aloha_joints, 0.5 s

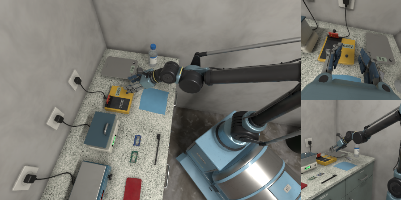R joints -35 -2 121 10 38 169, 785 401 128, 57 54 -62, 67 -75 -3, 60. Camera 333 595 843, 38 -28 -88, -57 -82 1
[-0.609, -0.031, 2.108, 0.179, 0.668, 2.948, 0.50]

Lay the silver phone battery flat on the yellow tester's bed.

[-0.438, -0.096, 2.176, 0.182, 0.619, 2.928, 0.50]
